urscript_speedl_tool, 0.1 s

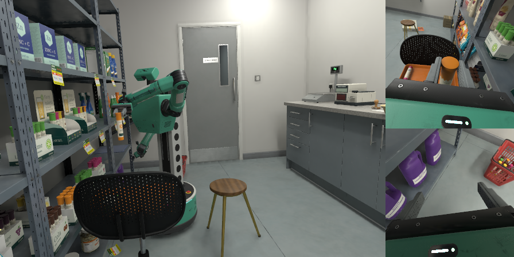R -555 638 2294, -34 56 75, 77 -29 57, 110. L -416 127 1346, 5 25 -97, -100 0 -5, 33. Base. Camera 1170, -1 17 99, 100 5 0

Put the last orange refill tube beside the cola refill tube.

speedl(in_tool([0.000, 0.000, 0.000, 0.00, 0.00, 0.00]), a=5) # right
rq_move(0) # right
speedl(in_tool([0.054, 0.177, -0.148, -0.51, -0.01, 0.13]), a=5) # left
rq_move(190) # left
set_base([0.000, 0.000, 0.00])
